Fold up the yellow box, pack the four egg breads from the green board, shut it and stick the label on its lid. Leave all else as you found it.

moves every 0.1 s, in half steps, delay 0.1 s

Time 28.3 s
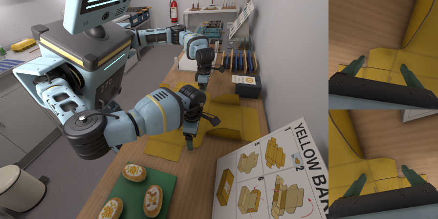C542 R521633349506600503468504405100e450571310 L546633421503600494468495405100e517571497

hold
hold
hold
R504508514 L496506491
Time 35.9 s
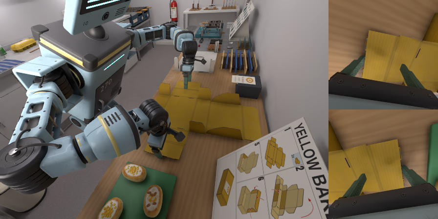C542 R491631343507597521469522408100e421573291 L526631448493597479469478408100e505573533

R505460517530500489500 L493458484470502511500
R507474525527498492461 L490472476474502509461
R500502500527498492500 L502500499474500509500
R495516485528500490460 L505518517472500510460
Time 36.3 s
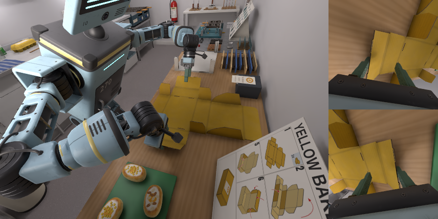C542 R492622345514591540470542414061e414573289 L526623446487591460471458414062e501573539

R494514492509500496468 L502514510491500504468
R500502504487500506468 L498504496514500496467
R504500509484500507500 L496500491517500495500
R503504507489500505500 L498502495509500496500
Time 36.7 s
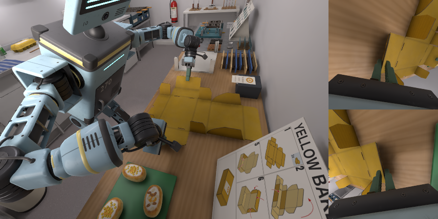C542 R491623343516588546472548417004e411575288 L526624448485588454472452417004e498575542

L498504496504500498500
R501504502 L498502496504500498500
R502494504493500503500 L498492495509500496500
R502480510483500505500 L496478491515500495500
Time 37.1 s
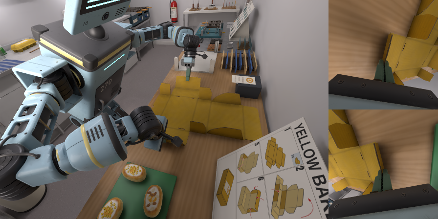C542 R492623343515590542471544415002e413575289 L526624448486590458472456415002e500574540

R505464517475500509500e548466514 L495464483523500492500
R509456525472500510500e562458521 L491456475528500490500
R513450536470500511500e571456528 L488452464530500489500
R518450545468500512500 L484452454533500490500e542450412
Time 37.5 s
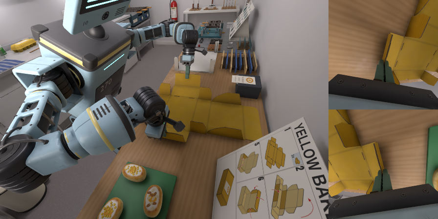C542 R493616346509596525469527409002e422568292 L525617445492596474470473409001e505569532

R522454554468500512500 L480456445533500490500e539448400
R521466558470500511500 L481466441531500491500e532452394
R521478557474500509500 L481478443529500492500
R519488553478500510540 L482488449523500492540
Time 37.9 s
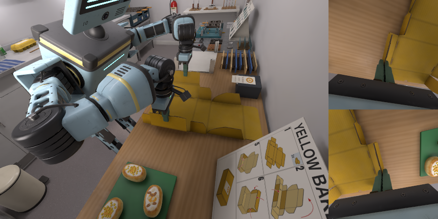C542 R496606356500600499468499405002e441557303 L522607434500600500468500405002e513558511

R513498529487502506540 L489498470514500496540
R504498505496502502540 L499498494504500498540
R496484491502500499535 L504484509500500500537
R492466486 L505466515498502501500
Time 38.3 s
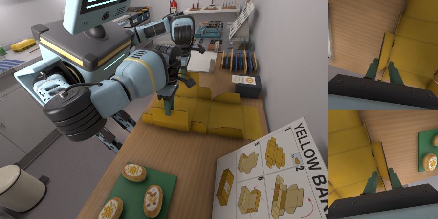C542 R499605363496599488468487406032e450554311 L520605428504599512469513406030e515554499

R493450484505500498500 L505450517494500501500
R487446486510500498460 L506444508488500503540
R454474500515500500460 L504468459478500505540
R420512518516500502460e453510462 L502502405473500503534e508508459
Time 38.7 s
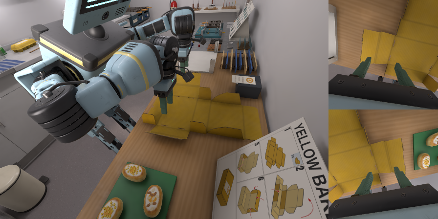C542 R497596360497600491468491406060e445551308 L521597431503600509469509406067e514551504

R406532524514500502460 L501528384475502502500e511518436
R405534528515502504500 L502540390480502500500e511526430
R413538541512502508500 L502560405495500498500e508526418
R422542552507500510500 L503578418507498497500e500526406
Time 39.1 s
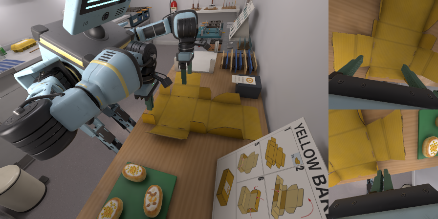C542 R480598363497600502468501405005e435554300 L521598412501600491468491406108e516555492

R433548560501500513500 L502590431514498496500
R446556561498500514500 L501596443514500496500
R464574547496498506500 L502608464510500498500
R479580527498498495500 L502606484e497550473
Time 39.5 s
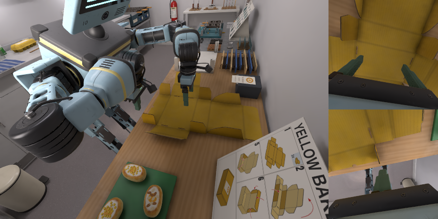C542 R462610376487599505467501406000e440558302 L522618393503600497468498405108e516562472

R490554511 L500580496
L499544498
R500500500 L500518500
hold
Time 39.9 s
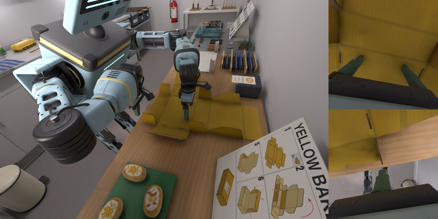C542 R460621380490599504468500405000e443563304 L522634391503600499468500405108e515570469

hold
hold
R511510495498500496500 L500516500
R523516492497498493500 L500524500
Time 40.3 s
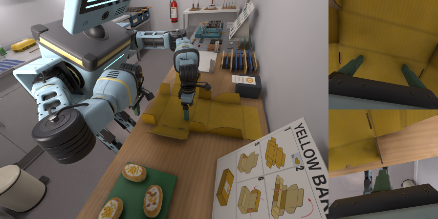C542 R459621380490599504468500405000e443563303 L522635391504600499468500405108e515570468

R529506492497498493500 L500526500
R531490491497500493500
R535478489496500491500
R543476488497500488500
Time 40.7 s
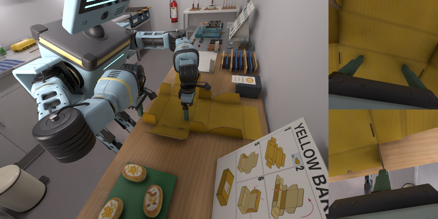C542 R465621378496600501469500405000e443563304 L522635391504600499468500405108e515571468

R552474484
R494508501502500504500 L504502498500500500500
hold
hold
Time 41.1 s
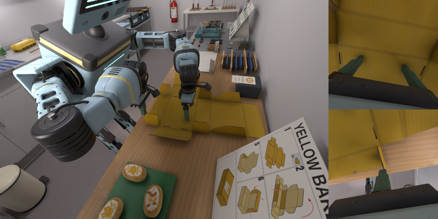C542 R468618377497600501469500405000e443562304 L522634391504600500468501405108e515570468

R500500500499500498500
hold
R500500500
hold
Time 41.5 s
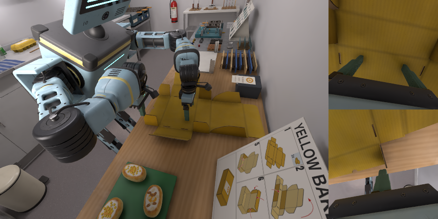C542 R467620378497600501469500405000e443563304 L522635391504600499468501405108e515570468

R496500500500498500500 L501504502
R483504496502494504500 L501510502
R479510492501490506500 L501514502
R491518489 L501520502
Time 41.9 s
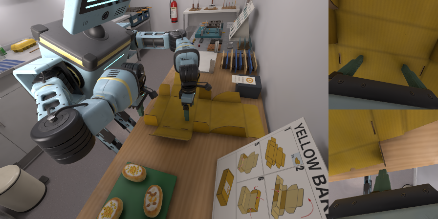C542 R464620377495600501472500404000e442563303 L522635391504600499468501405108e515571468

R506516489501498502500 L501522502
R517502490501500497500
R526488491498500495500
R534476492497500493500
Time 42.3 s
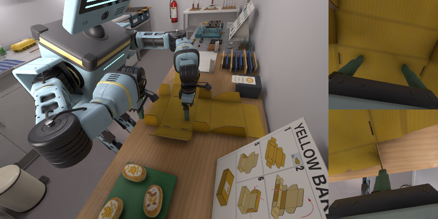C542 R466622375495600501474500404000e441565302 L522635391504600499468501405108e515571468

R542472490498500490500e502478504
R553472487e505480507
R555478487e508486508 L499524503
R537490490
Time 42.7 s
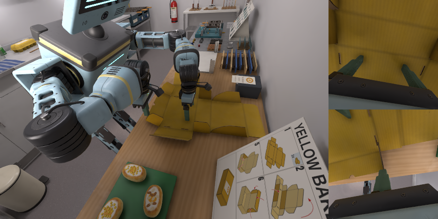C542 R472616374499600500474500403000e441561303 L523635391504600499469501405108e515571468

hold
hold
R535504489
R564502481499498498500
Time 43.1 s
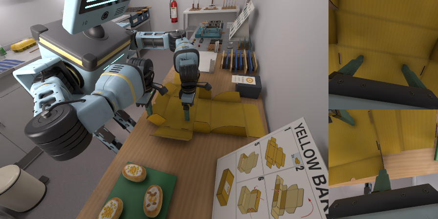C542 R477614373500600500474500403000e442560303 L523635391504600499469501405108e515571468

R572514479
R565524484
R553526487
R540524491 L499518507500500500460
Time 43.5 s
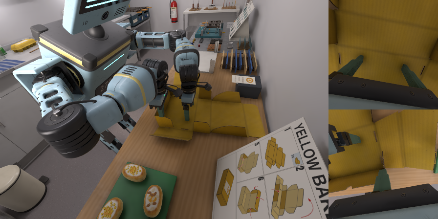C542 R491616369500600500474500403000e445562306 L523635391504600499469501405108e515571468

R524518494 L501488526497496488460
L500456550491490475460
L504436564487490466460
L503440571488494464460e505444585
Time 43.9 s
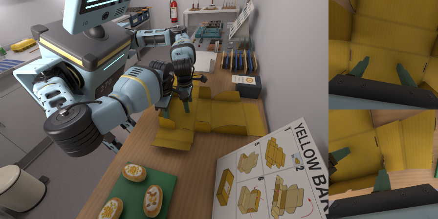C542 R494617368500600500475500403000e447563307 L522630396514599497472501404076e516567475

L502450578489498461460
L504460583490498458500
L502486578490498457500
L500510564490500458500
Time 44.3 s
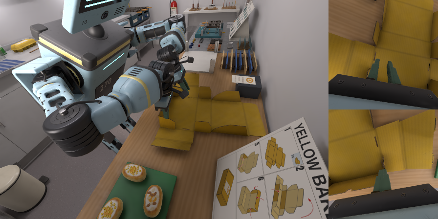C542 R494617368500600500475500403000e447563307 L523618416547588488475500403022e516558494

L504546538493500470500
L509572516495500483500e504546505
L508566503499500492500e505536491
R506510499500500500536e501498502 L503544501e504524494
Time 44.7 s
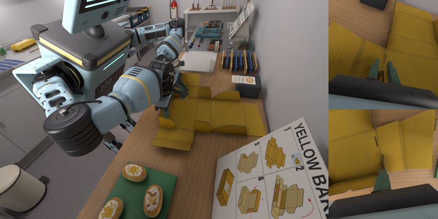C542 R494617368500600500475500403000e447563307 L523627423562576484475499403022e516564501

R520484496498500496500 L502522499500500500500e501512497
R539458489497500493500
R567460484497500488500
R594480476496500482500 L503518503
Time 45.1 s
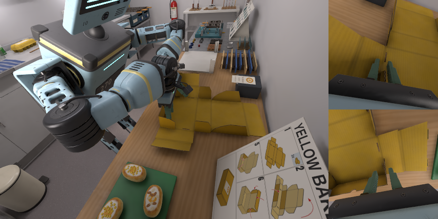C542 R500611367504600498475499403036e448560308 L523631423562577483475499403022e517566501

R608492472496500480500e524494524
R610494471494500481500e525492528
R608496472493500479500
R606504473493500479500
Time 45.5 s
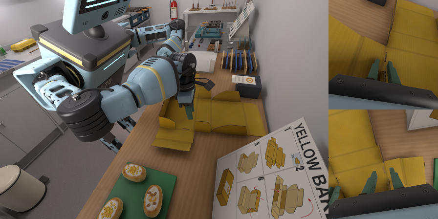C542 R523609361517598495475500403036e453558314 L523631423562577483475499403022e517566501

R607512470494500476500
R607518470494500476500e528514534
R605524471494500476500e530518537
R598526474492500477500e525522537
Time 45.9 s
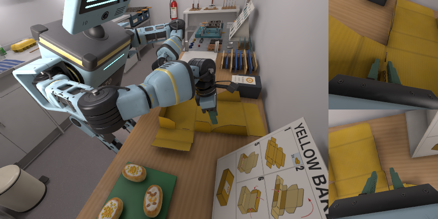C542 R546612355533594491474500403036e460561321 L523631423562577483475499403022e517566501

R561520484495500485500
R524506494
hold
hold
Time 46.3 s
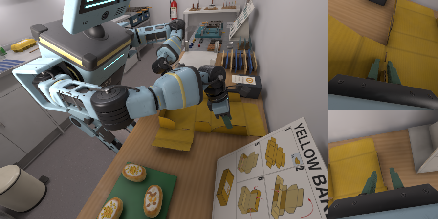C542 R557614352541591489474500403036e464564327 L523631423562577483475499403022e516565501

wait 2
R503504501
hold
R503504501
hold
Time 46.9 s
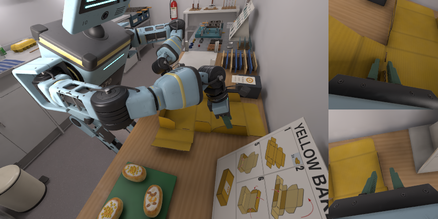C542 R557615353541590489474500403036e464565327 L523631423562577483475499403022e516565501

hold
hold
R522530499500498500484
R537556499500496500464
R527546501
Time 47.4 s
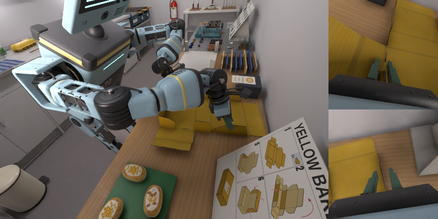C542 R558617353542590489475500403031e465566328 L523631423562577483475499403022e516565501

R511514500
hold
hold
R501496493
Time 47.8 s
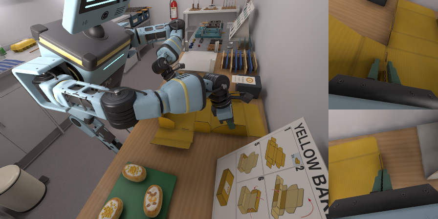C542 R561622354541591491476501403002e467570332 L523631423562577483475499403022e516565501

R498486496496500495500
R493470499494500492500
R483456501495500489500
R467444506496498486500e472464456
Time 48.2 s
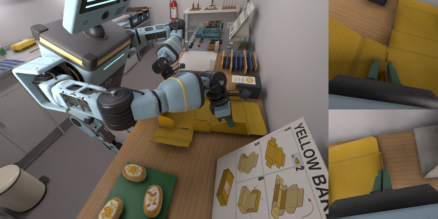C542 R560618354546588488475500403002e465568329 L523631423561577483475499403022e516565501

R455438513496498486500e464458453
R441440524498496486500e462462453
R431444532499494487500
R423456538500494489500
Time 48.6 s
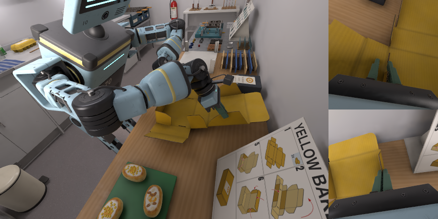C542 R552606354557580483474498404003e458560319 L523631423561577482473498404022e516565502

R419466540501494488500
R414480542501494488500e465490465
R411492541501494488500e467494471
R414504542500494491500e475498478
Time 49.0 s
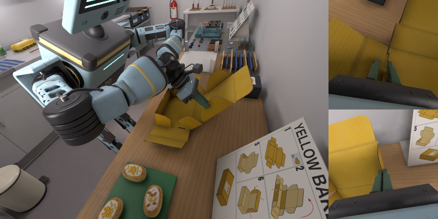C542 R534596360570568479473499404003e449556310 L523631423561577482474499403022e516565502

R419514540500492491500e481506482 L507516501
R428522536499492494500e487508486
R439526529498492496500e492508491
R464522522501492502500
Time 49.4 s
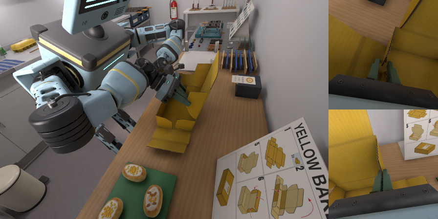C542 R519596364578559478473500404003e445557306 L522631423562577483475499403022e516566501

R486518517501492508500
R498516514
hold
L508516503502500495490
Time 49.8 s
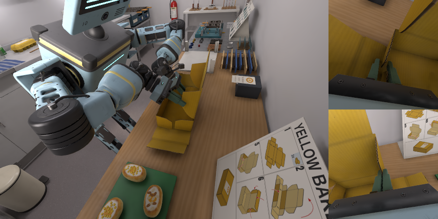C542 R514597365580555477473500404002e444557305 L523631423562577483475499403022e517566501

L507518501502502495500
L505518498500504496483
hold
L506518499
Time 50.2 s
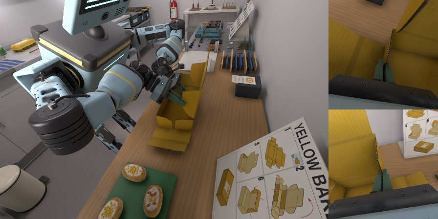C542 R515597365580555478473500404002e444557305 L522631422561577482472499404003e517566501

L506516499
hold
hold
R500516511500494511534
R499516507502494514500
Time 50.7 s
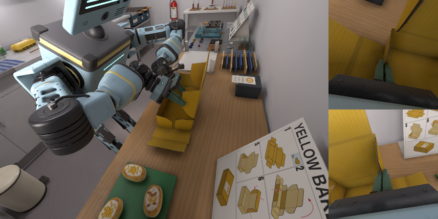C542 R515597365580555478473501404002e444557305 L522631422561577483472500404002e517565500

R499512503504496518500
R490494498506498524500
R478484501508498527489
R470484491508500529500
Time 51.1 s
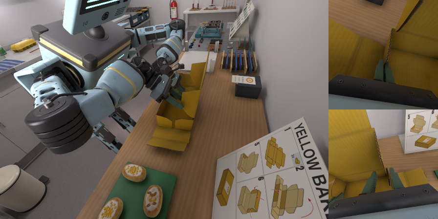C542 R513598366574565481475500403036e443556305 L522631422561577482472500404002e517566501

R465490476509500531500
R464500453512498527500
R461516432511498521500e424512452
R457526418512498517500e408520449
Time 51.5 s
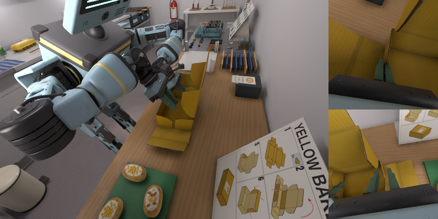C542 R504596359557581488476502403024e436554300 L522631422561577482472500404002e517566500

R458528416512498517500e406522456
R459532417512500517500
R462534418512498517496
R466540423516496517500
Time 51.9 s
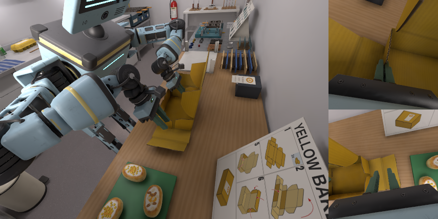C542 R495602341547588496477508403023e416558290 L522631422561577482472500404002e517565500

R474546431523494518500
R482558444527492517500
R487570460526492515500
R493582479524494514500
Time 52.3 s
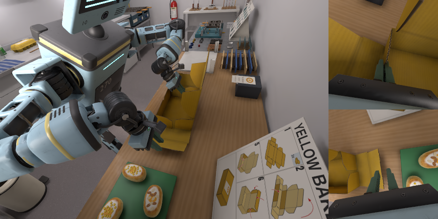C542 R489613327535592514480522405020e401565287 L522631422561577482472500404002e517565500

R499588494520496511500
R502560499514498507500
R502522499
hold
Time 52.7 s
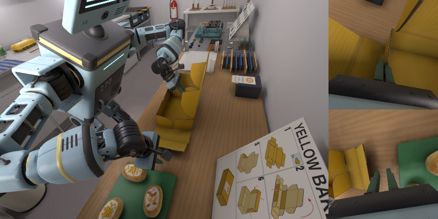C542 R489627325529592527481533408020e400571287 L522631422561577482472500404002e517565500

hold
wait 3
R504500498
hold
hold
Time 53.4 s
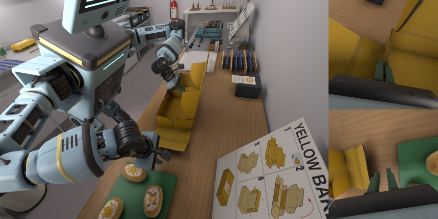C542 R489627325529592527481533408020e400571287 L522631422561577482473500404002e517565500

hold
R509498520e516492502
R515490539497500499510 L507516501
R513474534483502492500
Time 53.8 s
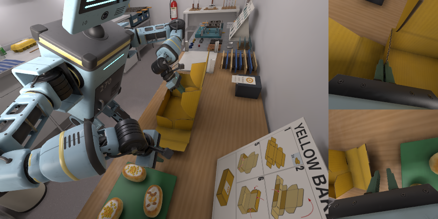C542 R490627328529592527481533408020e401570287 L522631422561577482473500404002e517565500

R507464521468506488514
R506468519453512488500
R508474523451516489506
R515474533484504488500
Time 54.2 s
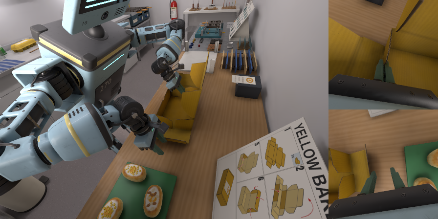C542 R491620333538593500476509403046e406567288 L522631422561577483473500404002e517565500

R519472544522488486506
R521472552540482487500e479502496
R522476556541480489509e486502498
R525482561539480489500
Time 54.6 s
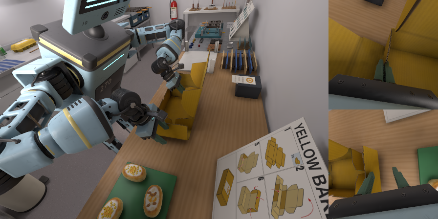C542 R495614343546587516485526405058e408566288 L522630422562576481472499404003e516566501

R525488561537482490506
R525496557533484490500
R524502555529486492497
R521506552522490495500
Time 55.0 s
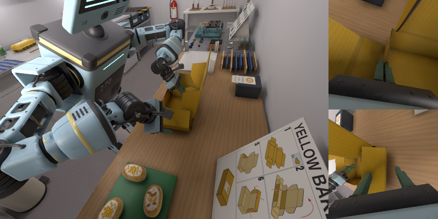C542 R499611356548576544499550414066e409569288 L522630422562576482473500404002e517565500

R519510548514494496496
R516514546e532504508
R512520538496502500493e534496509
R510526528482508504500
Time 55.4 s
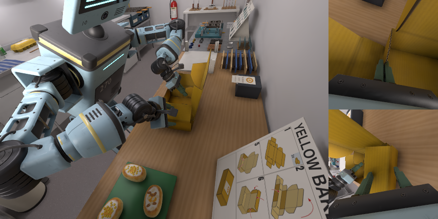C542 R502612366548570552504558419052e414572289 L522630422562576482473500404002e517565500

R509528520472512506496
R509526511461518506500
R509524505456522504497
R510524498458522503500
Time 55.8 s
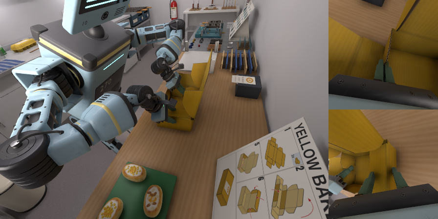C542 R504618370550581529493538408045e425569293 L522630422562576482473500404002e517565500

R508528494461520502495
R509530492467516499500e554490533 L507512501
R508532492475512498495e544496531 L507506501499500498522
R508532492479510498500 L507502501
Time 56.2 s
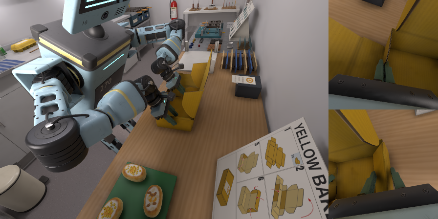C542 R505623369553585500480513403036e439566301 L522630422562576483473500404002e517565500

R505536487482510499489 L503498503499500498518
R504530483484510498500 L497492503
R503526481487508501490 L494490501
R502524479493504503490 L497494499
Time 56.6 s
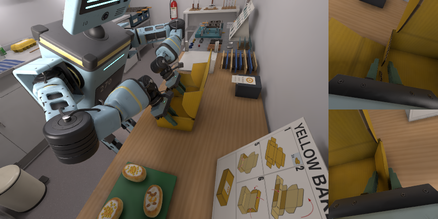C542 R505625368556582488474503403030e445567305 L522629423563576483473500404026e517565501

R502520479497502503490
R498516486498502505490
R499512492498500505490
R499510494498500505490
